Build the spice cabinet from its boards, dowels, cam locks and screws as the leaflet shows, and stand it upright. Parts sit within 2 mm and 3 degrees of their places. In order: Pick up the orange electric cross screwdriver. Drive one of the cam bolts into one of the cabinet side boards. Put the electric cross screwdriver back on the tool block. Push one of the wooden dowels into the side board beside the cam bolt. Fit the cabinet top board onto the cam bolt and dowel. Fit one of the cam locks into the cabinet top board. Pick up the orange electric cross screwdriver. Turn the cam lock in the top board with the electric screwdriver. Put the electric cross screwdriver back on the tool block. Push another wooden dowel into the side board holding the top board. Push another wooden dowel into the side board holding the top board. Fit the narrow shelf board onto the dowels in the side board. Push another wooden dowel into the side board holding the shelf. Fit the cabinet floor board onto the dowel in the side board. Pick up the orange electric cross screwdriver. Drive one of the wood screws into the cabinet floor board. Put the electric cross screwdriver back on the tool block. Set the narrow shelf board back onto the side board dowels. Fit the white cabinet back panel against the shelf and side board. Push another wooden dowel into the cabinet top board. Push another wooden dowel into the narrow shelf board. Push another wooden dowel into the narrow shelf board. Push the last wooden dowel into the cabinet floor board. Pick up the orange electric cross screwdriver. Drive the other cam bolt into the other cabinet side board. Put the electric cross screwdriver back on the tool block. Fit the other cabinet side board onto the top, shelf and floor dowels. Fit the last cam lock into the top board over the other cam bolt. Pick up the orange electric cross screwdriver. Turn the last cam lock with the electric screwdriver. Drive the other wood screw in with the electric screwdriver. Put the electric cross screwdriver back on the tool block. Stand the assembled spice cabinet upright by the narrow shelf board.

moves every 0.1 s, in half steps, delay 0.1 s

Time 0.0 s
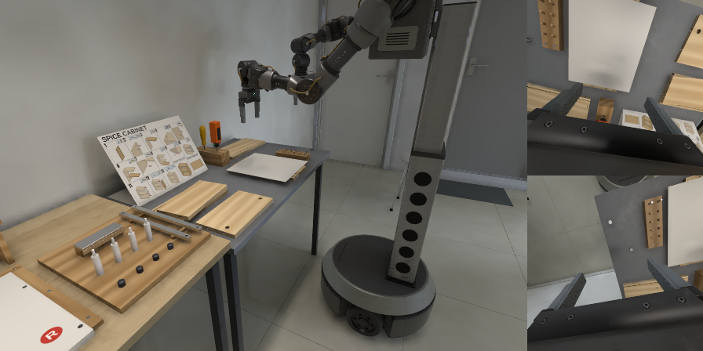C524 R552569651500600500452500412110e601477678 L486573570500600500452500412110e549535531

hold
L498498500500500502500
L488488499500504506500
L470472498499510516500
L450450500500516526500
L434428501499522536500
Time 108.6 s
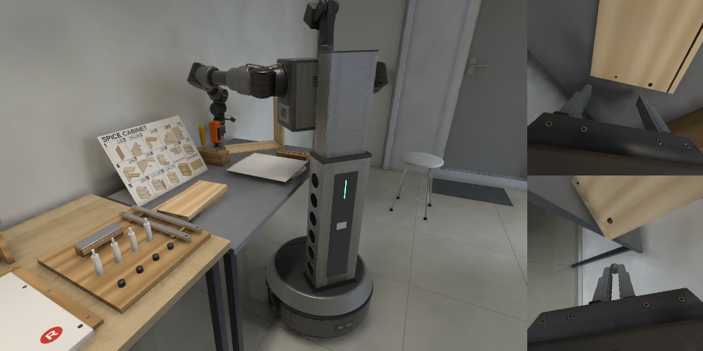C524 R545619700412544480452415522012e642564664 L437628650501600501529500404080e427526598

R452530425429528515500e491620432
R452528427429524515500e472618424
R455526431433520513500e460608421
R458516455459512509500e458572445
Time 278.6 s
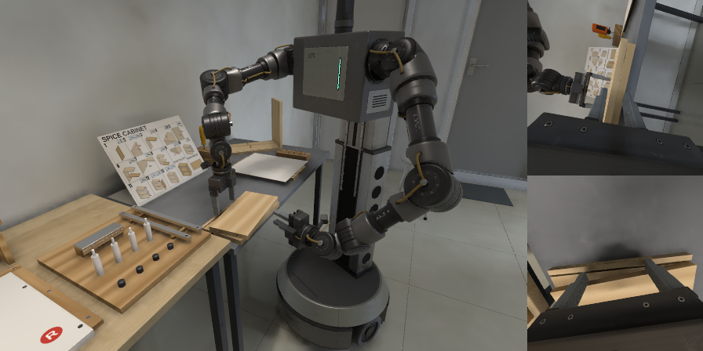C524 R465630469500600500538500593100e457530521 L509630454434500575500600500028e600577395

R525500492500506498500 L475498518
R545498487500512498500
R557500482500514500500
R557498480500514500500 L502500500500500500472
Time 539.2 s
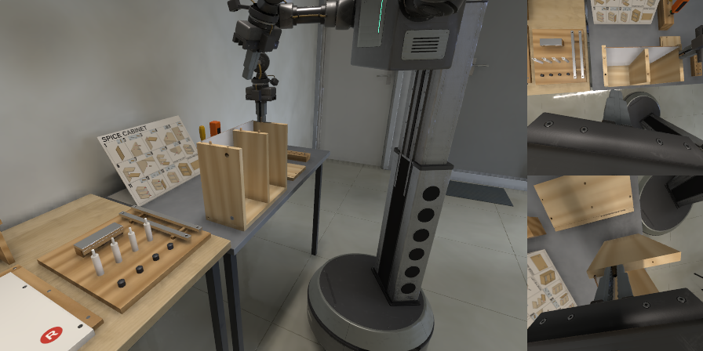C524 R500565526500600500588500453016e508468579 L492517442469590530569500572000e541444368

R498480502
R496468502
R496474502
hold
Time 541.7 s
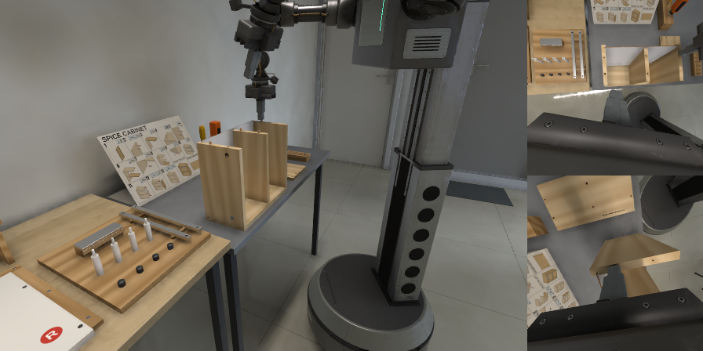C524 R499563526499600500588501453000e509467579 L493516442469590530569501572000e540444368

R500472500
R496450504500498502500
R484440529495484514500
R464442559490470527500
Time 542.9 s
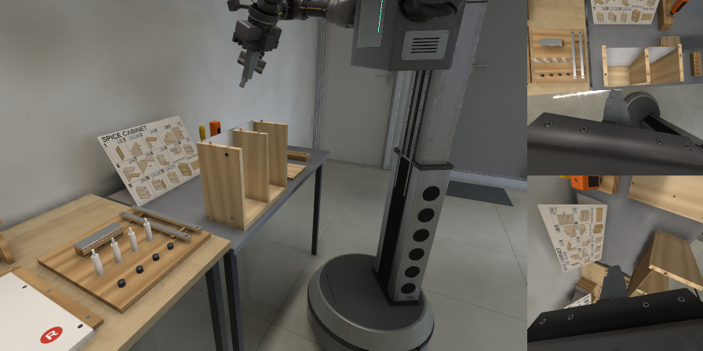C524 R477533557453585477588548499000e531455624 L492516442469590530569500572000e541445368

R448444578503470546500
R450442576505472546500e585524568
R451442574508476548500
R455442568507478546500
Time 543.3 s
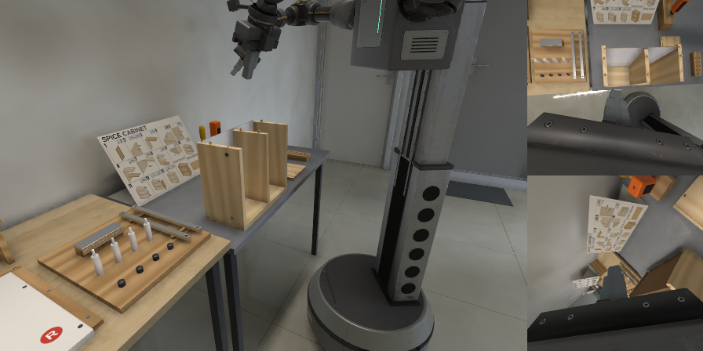C524 R467521574434568468566573518000e550460642 L492516443469590530570500572000e541445368

R471464546506486530500
hold
hold
hold
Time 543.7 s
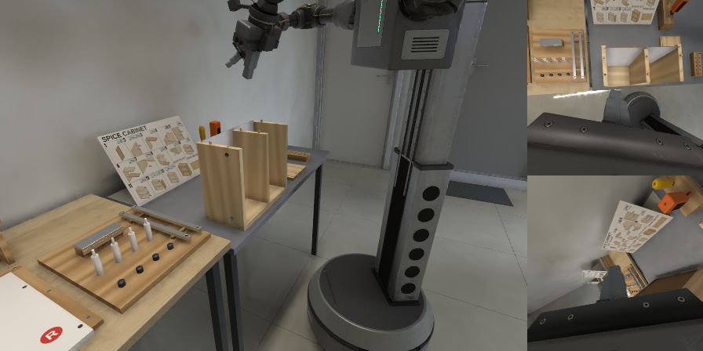C524 R462515582426557464551582525000e559463648 L492516443469590530569500572000e541445368

hold
hold
hold
R502502500
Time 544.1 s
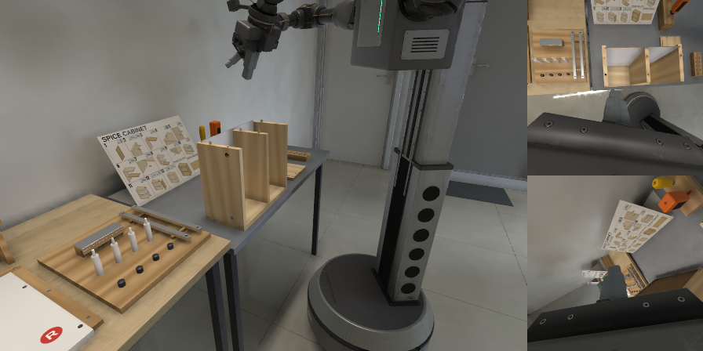C524 R462515581426557464551582525000e559463648 L492517442469590530569500572000e540445368

hold
hold
hold
B500500498
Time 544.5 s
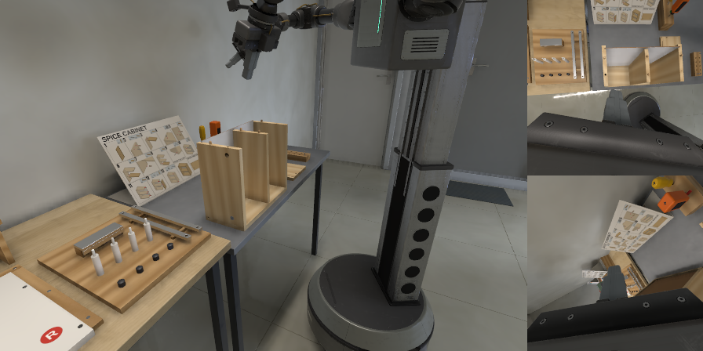C524 R462515581426557464551582525000e559464648 L492517442469590530569500572000e540445368

B502500492
B504500483
B506500472
R498502504 L496500504 B508500463
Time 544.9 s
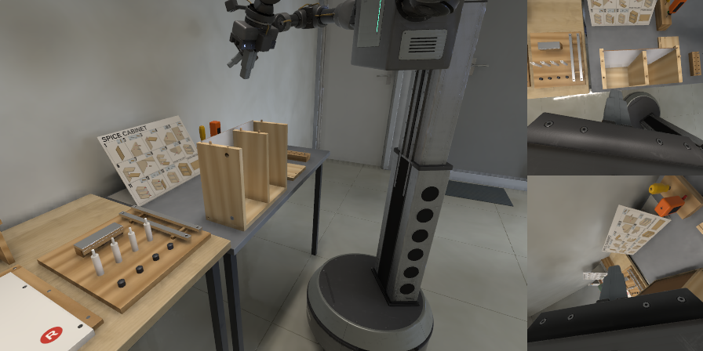C524 R464515586425557467552582524000e562464649 L490516446470590531572500570000e537445369

B510500454
R500500504 B511499447
L500500502 B513499440
R502500502 B515499434
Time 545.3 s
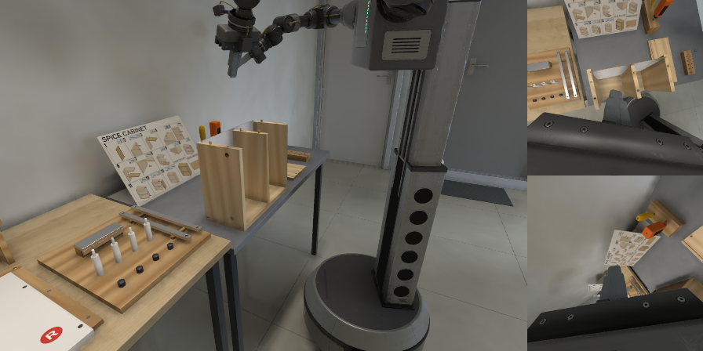C524 R473515608421557477555582516000e578464655 L479517466475590535581500559000e517445382

R502500502 L500500502 B516499428
B516499424
B517499420
B518499419
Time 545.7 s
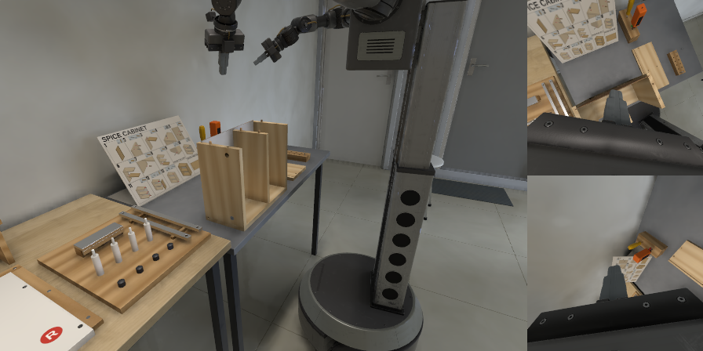C524 R493515637418557495557582504000e605464661 L468517498483590539592500540000e488445406

B519499417
L502500500 B519498415
B518498417
R502500502 B517498420
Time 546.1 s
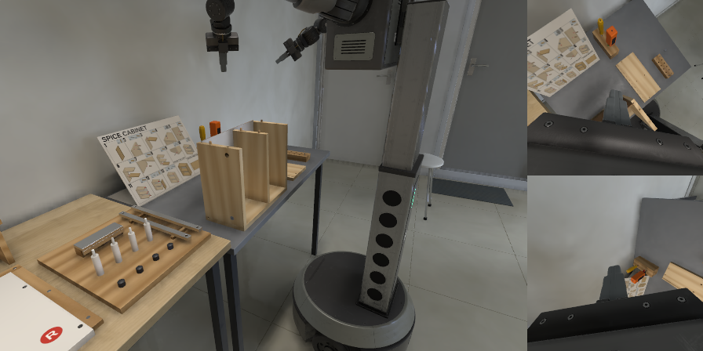C524 R523515665419557515556582490000e637464661 L465517536493590542599500517000e462445442

B517499423
B516499427
R500498496 B515499430
B514499436
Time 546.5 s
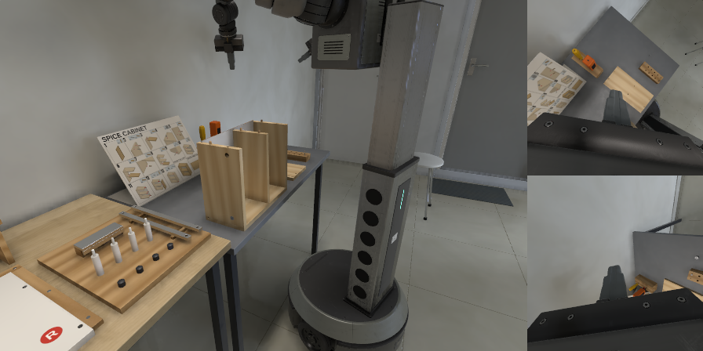C524 R556515683425557532552582478000e667464654 L471517570502590543600500494000e447445481

B513499444
B511499451
R498500498 L498498496 B509499460
B507499468
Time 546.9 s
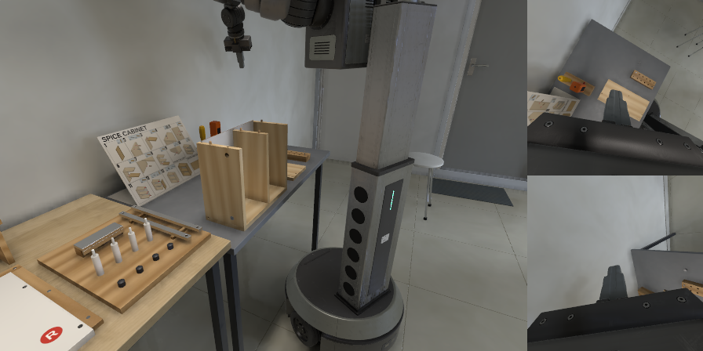C524 R582515692431557544548582469000e687464644 L479517594509590542598500478000e441445511

B505499478
R498498498 B503500487
R496498498 L498500496
hold
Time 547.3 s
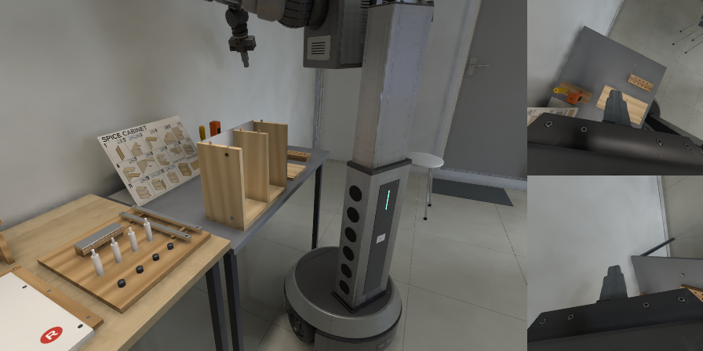C524 R591515694433557548546582467000e695464639 L483516602511590541596500473000e440445524

hold
hold
hold
hold
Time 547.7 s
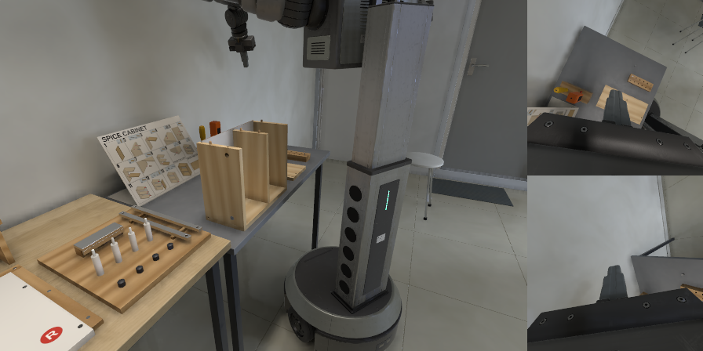C524 R590515693433557548546582467000e695464639 L482517601511590541596500473000e439445523

L472536498489476493540
L443574492479452486540
L429594491475442484540
L429594491475440486540
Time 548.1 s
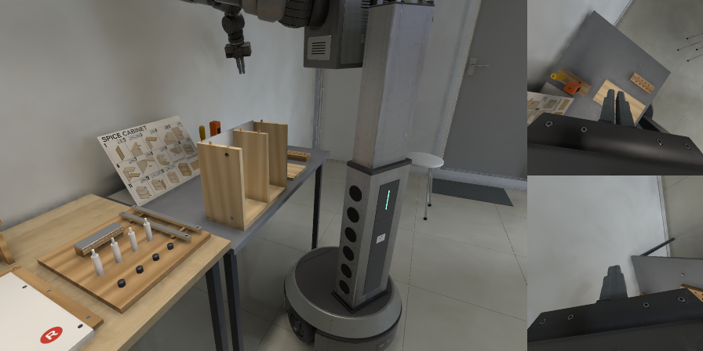C524 R590515693433557548546582467000e695464639 L475526600509593535600492494012e439448524

L431592491475438488540
L433590491477438490531e502540524
L433588491477440494500
L431590491478438496500
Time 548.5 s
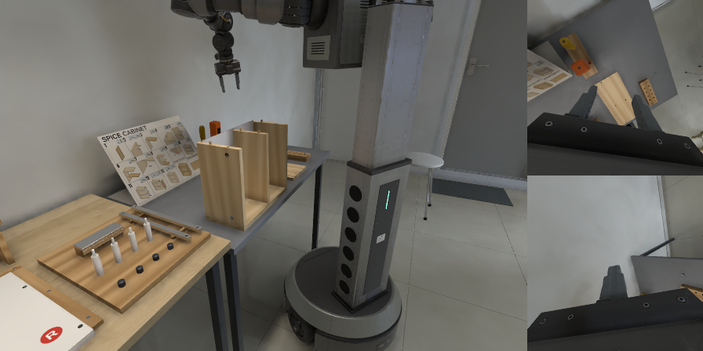C524 R590515694433557548546582467000e695464639 L461545599506598521591486539065e438458529

L429590491480436498500
L429590491480436500500
L431590491480438502500
L437586493482442503500
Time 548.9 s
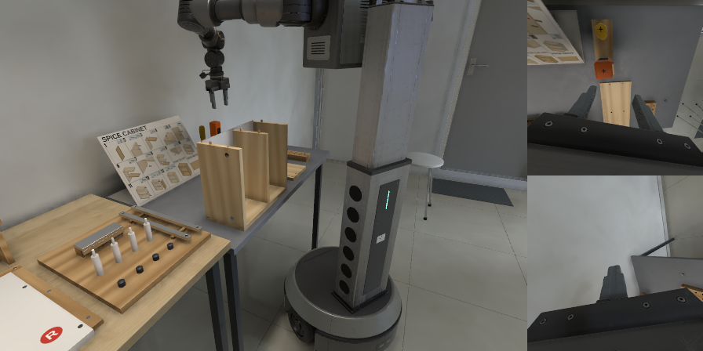C524 R590515694434557548546582467000e695464639 L446564597501600507564494577065e440468536

L460562495488462505500
L486534499
L498514500500498502500
hold
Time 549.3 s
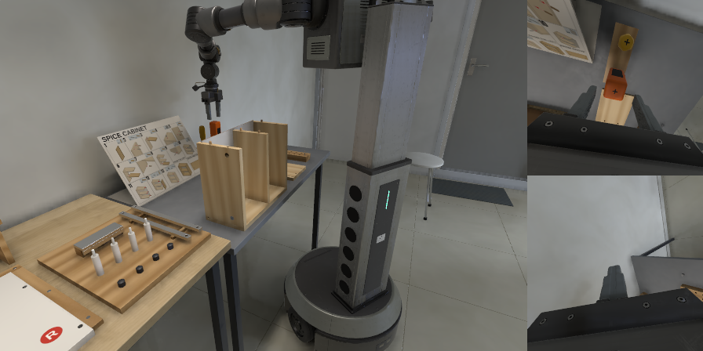C524 R590515694433557548546582467000e695464639 L439576596499600499545501589065e444477543

hold
hold
hold
hold
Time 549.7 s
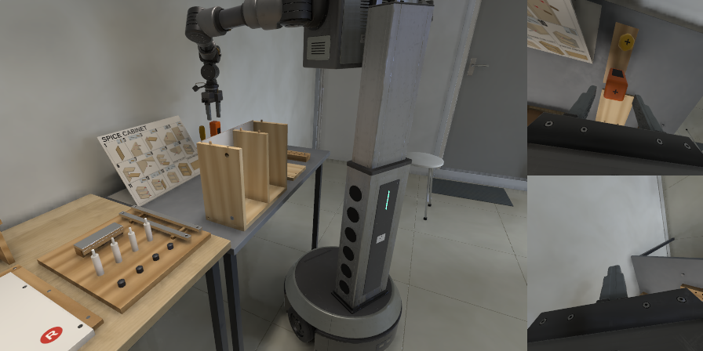C524 R590515694433557548546582467000e695464639 L439576596499600500545501589065e444478543

L502498502
hold
hold
hold
L498528500
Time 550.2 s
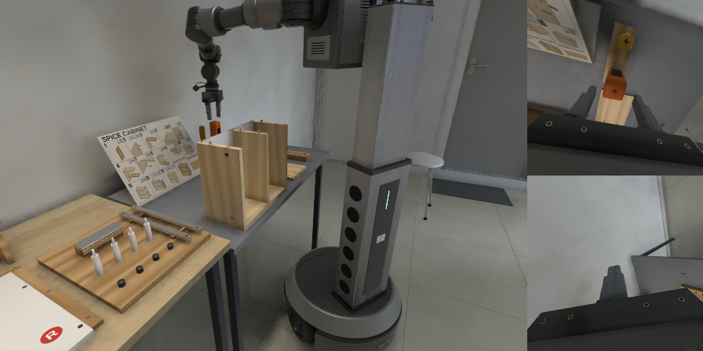C524 R590515694433557548546582467000e695464639 L439576597499600500545501589065e444477543

L498556500
L500570498500502500500
L498568500
L500568500
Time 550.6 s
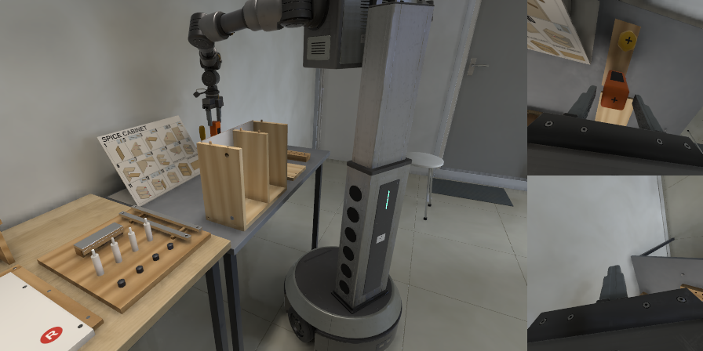C524 R590515694433557548546582467000e695464639 L439585597499600500546501589065e446483545

L500564498500502502500
L500540498
hold
L500500500502500500500
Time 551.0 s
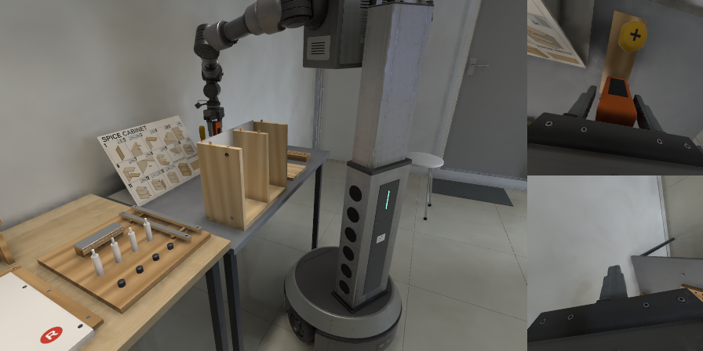C524 R590515694433557548546582467000e695464639 L439597596498600499547501588065e450492548

L500498500502500500460
L500498500500500500460
L500498500500500500460
L500500500500500500460
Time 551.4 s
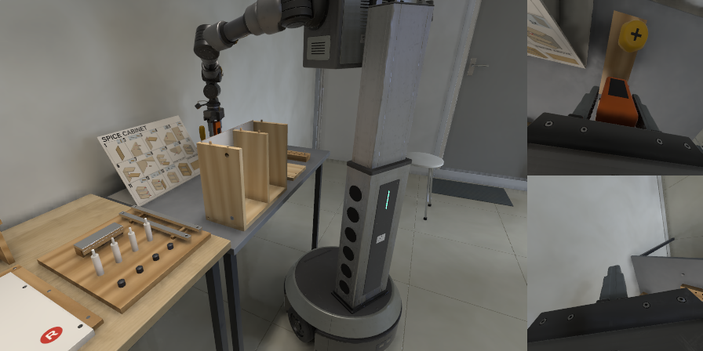C524 R590515693433557548546582467000e695464639 L439597596498600500547501588049e449492547

L500500500500500500490
L500500500500500500490
L500496500500500500490e500490502
L500474500
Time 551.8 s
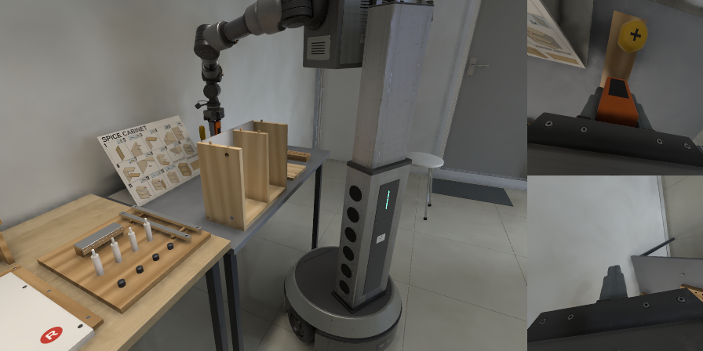C524 R590515694433557548546582467000e695464639 L439597596498600500547501588042e450492547

L500448500
L500434500
L500430500
L500430500
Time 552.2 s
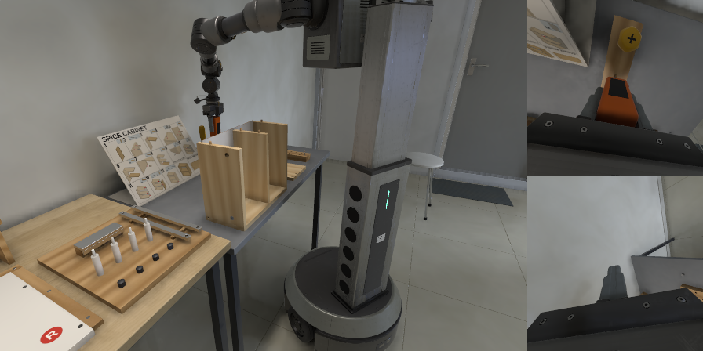C524 R590515694433557548546582467000e695463639 L439589596499600500547501588042e447485546

L500436500
L500460500
L500484500
hold
